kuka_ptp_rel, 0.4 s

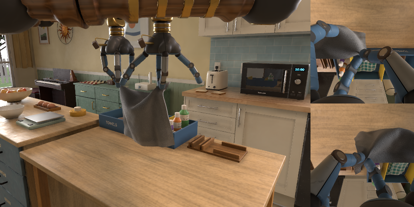R joints 52 90 -80 121 95 -98 23, 576 -204 320, 0 0 -100, 69 72 0, 2, tips 0 -5 175, 138 0 162, 1 16 178, -139 0 161. L joints 30 99 -87 114 100 -89 40, 574 17 318, 0 0 -100, -72 70 0, 1, tips 0 5 176, 75 0 179, -2 -15 178, -139 0 161. Torso joints 413. Base. Camera -70 -678 437, 77 60 -23, 61 -79 0

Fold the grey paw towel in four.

R: PTP_REL {A1 -0.21, A2 0.02, A3 0.02, A4 0.03, A5 0.03, A6 -0.01, A7 0.24}
R: GRIP(0.4)
L: PTP_REL {A1 0.15, A2 -0.07, A3 -0.03, A4 0.05, A5 -0.08, A6 0.02, A7 -0.10}
L: GRIP(0.0)
